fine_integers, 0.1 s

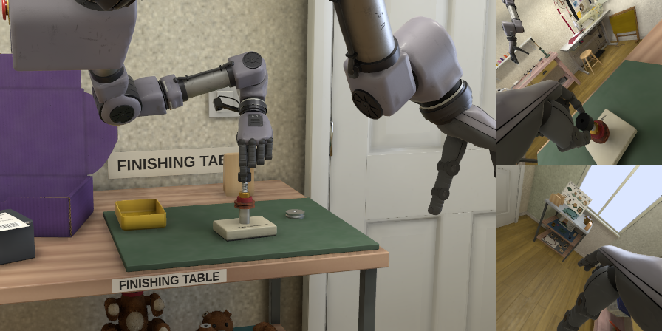R 487 -386 271, 0 0 -100, 100 0 0, 96, tips 15 -12 123, 26 105 124, 5 106 125, -16 106 122, -40 102 103. L 399 388 152, 0 -2 -100, 25 97 -2, 18, tips 15 -23 124, 22 -68 126, 5 -43 74, -11 -40 66, -27 -38 59. Base. Camera -78 -1260 524, 27 94 -20, 96 -28 0
48689,-38611,27060,-22210,-22218,1,9600,1501,-1203,12307,2592,10541,12444,500,10632,12533,-1610,10617,12175,-3972,10201,10319,39906,38813,15204,-3934,-31164,330,1755,1473,-2333,12418,2238,-6848,12578,500,-4329,7385,-1130,-4005,6598,-2705,-3758,5910,0,0,0

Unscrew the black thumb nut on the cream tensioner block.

48663,-38587,27089,-22210,-22218,1,9600,1499,-1201,12307,2592,10539,12445,500,10631,12533,-1610,10615,12175,-3972,10200,10320,39936,38909,15204,-2844,-31290,330,1448,1473,-2233,12418,2138,-6248,12578,500,-4361,7361,-1152,-4011,6535,-2734,-3751,5919,-2,7,0
